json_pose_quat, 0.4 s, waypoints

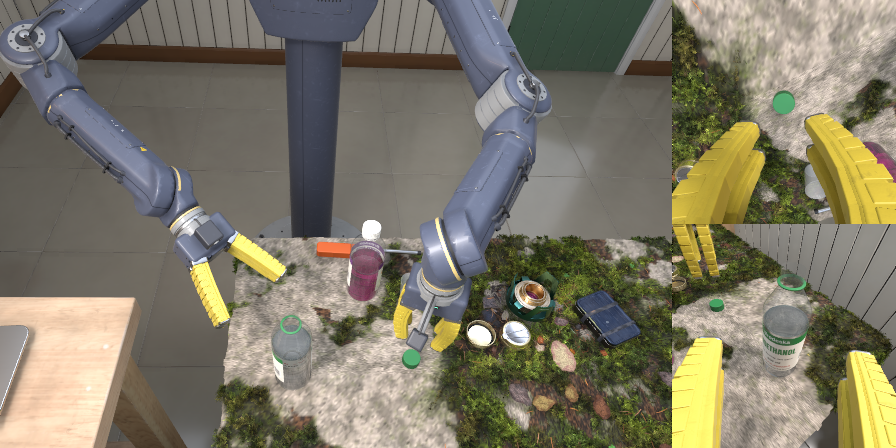R 746 -35 951, 56 70 -44, 78 -62 0, 99. L 761 251 910, 0 0 -100, -28 -96 0, 39. Camera 1169 92 1651, -65 0 -76, -6 100 5
{"right": {"position": [0.746, -0.035, 0.951], "rotation": [0.230, -0.764, -0.369, -0.476], "gripper": 0.099}, "left": {"position": [0.761, 0.251, 0.910], "rotation": [0.001, 0.990, -0.140, 0.002], "gripper": 0.039}}

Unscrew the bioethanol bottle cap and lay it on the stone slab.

{"done": true}
